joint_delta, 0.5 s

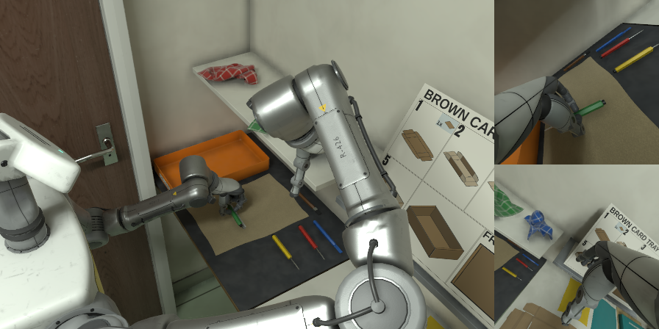R joints 101 56 -55 102 -100 98 -114, 566 -92 499, 0 0 -100, 100 0 0, 104, tips 9 -10 133, 25 112 135, 7 113 135, -11 113 131. L joints 10 27 -13 113 14 -81 26, 592 323 33, 0 0 -100, -100 -3 0, 0, tips 18 -41 122, 19 -63 123, 7 -48 69, -11 -46 61. Torso joints 737. Base. Camera 96 -624 1108, 39 67 -64, 86 -51 -1

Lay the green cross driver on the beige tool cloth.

L489498499481495529495500t500495498i500504499m500500500r500500500 B500500500
